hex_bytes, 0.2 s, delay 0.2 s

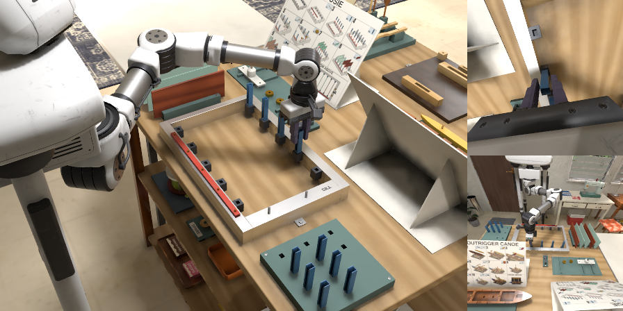R 175 894 1118, 0 100 0, -87 0 -50, 24. Base. Camera 992, 0 65 76, 100 0 0

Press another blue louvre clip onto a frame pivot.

7FD7FE5DA800800800C71800800800
